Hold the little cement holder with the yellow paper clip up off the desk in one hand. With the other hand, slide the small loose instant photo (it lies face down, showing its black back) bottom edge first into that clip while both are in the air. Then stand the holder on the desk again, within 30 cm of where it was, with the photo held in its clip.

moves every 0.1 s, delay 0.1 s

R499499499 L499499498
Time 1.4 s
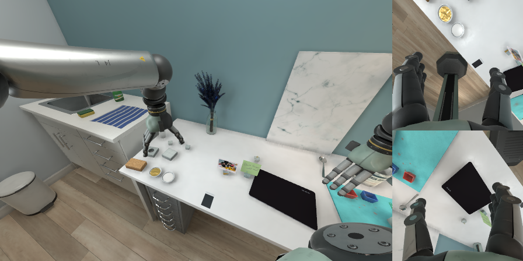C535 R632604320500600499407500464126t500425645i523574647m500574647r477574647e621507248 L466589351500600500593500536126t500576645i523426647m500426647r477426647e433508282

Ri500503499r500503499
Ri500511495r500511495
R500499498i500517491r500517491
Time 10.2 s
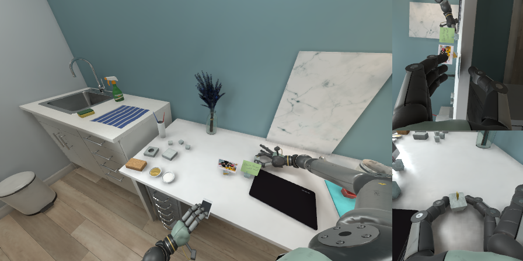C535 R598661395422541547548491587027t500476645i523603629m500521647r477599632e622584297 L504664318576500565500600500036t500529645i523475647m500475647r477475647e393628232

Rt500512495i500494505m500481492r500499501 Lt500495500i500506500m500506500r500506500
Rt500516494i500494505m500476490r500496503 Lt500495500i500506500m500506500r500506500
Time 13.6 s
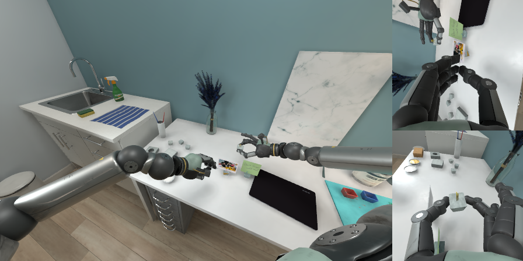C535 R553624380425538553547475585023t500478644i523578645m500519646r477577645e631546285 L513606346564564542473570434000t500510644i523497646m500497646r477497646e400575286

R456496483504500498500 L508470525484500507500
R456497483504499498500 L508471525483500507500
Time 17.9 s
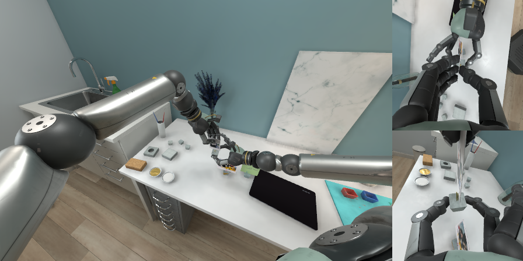C535 R524621370426536557546465582023t500478644i523598632m500519646r477599632e630556288 L518594366554584511463535414000t500510644i523497646m500497646r477497646e437539295

L499502497
L498504497
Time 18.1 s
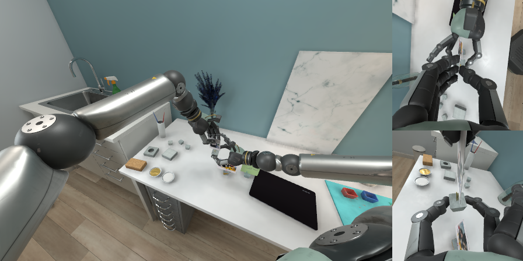C535 R524621370426536557546465582023t500478644i523598632m500519646r477599632e630556288 L517594366554583512463536415000t500510644i523497646m500497646r477497646e435540296

L499504497
L499503497500499500500
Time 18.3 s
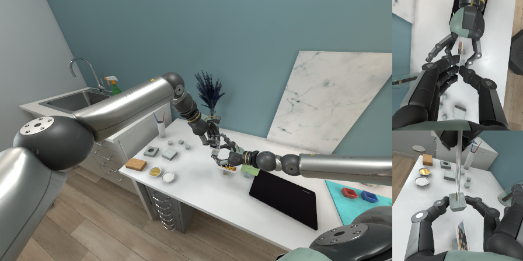C535 R524621370426536557546465582023t500478644i523598632m500519646r477599632e630556288 L517595366554583512463536415000t500510644i523497646m500497646r477497646e435541296

L499503498
L500504499
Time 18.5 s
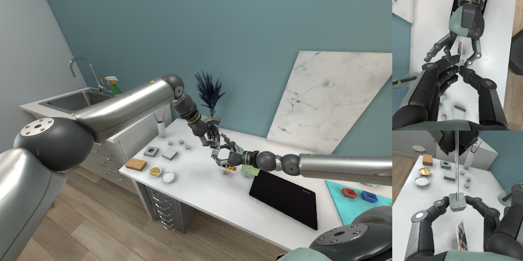C535 R524621370426536557546465582023t500478644i523598632m500519646r477599632e630556288 L517596366554583512464536414000t500510644i523497646m500497646r477497646e434541296

L501505500
L501505501
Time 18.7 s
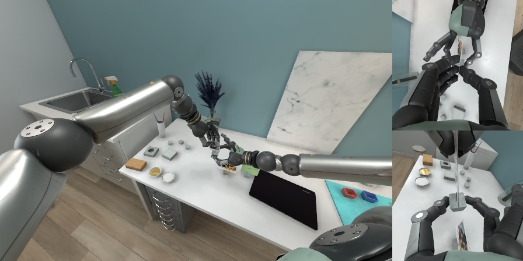C535 R524621370426536557546465582023t500478644i523598632m500519646r477599632e630556288 L518597366554583512464536414000t500510644i523497646m500497646r477497646e435542296

L500505501
L500505500
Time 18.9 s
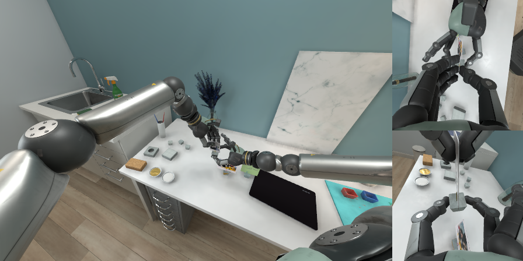C535 R524621370426536557546465582023t500478644i523598632m500519646r477599632e630556288 L518598366554583512463536414000t500510644i523497646m500497646r477497646e435543296

L500505499
hold
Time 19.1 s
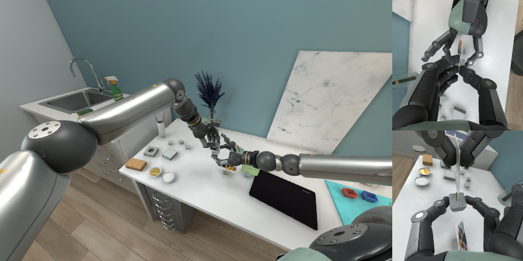C535 R524621370426536557546465582023t500478644i523598632m500519646r477599632e630556288 L518599367554583512464536414000t500510644i523497646m500497646r477497646e436543296

hold
Lt500487494i500509496m500509496
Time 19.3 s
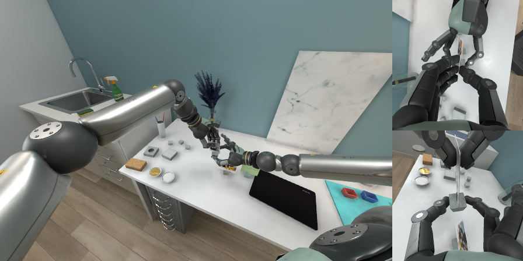C535 R524621370426536557546465582023t500478644i523598632m500519646r477599632e630556288 L518600367554583512464536414000t500510644i523497646m500497646r477497646e436543296

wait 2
L500502498t500493497i500505498m500504498r500504498
Lt500499500i500499500m500500501r500500501
Lt500501500m500499500r500499500
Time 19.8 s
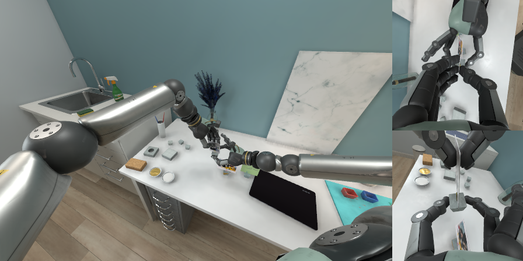C535 R524621370426536557546465582023t500478644i523598632m500519646r477599632e630556288 L518600367554583512464536414000t500510644i523497646m500497646r477497646e436543296

Li500499500m500499500r500499500
R500500499500500499500 Lt500501499i500499499m500499499r500499499
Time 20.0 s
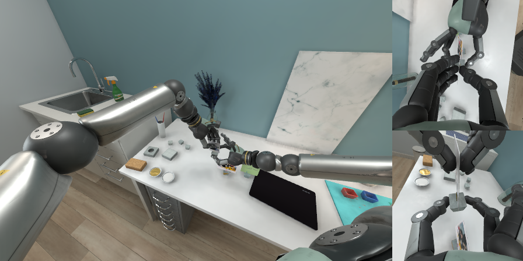C535 R524621370426536557546465582023t500478644i523598632m500519646r477599632e630556288 L518600367554583512464536414000t500511645i523495647m500495647r477495647e436543296

R500500499 Lt500501500i500499500
Lt500505500i500495500m500495500r500495500
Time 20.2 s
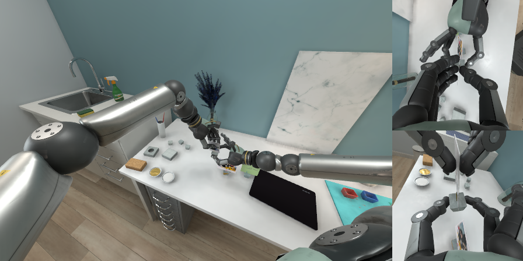C535 R524621370426536557545465582023t500478644i523598632m500519646r477599632e630556288 L518601367554583512464536414000t500512644i523495646m500495646r477495646e436544296

Lt500509500i500489500m500489500r500489500
Lm500489500r500489500
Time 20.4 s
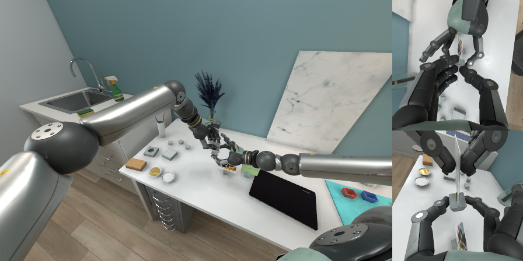C535 R524621370426536557545465582023t500478644i523598632m500519646r477599632e630556288 L518601367554583512464536414006t500515645i523491646m500491646r477491646e436544296

Lt500505500i500492500
Lt500501500
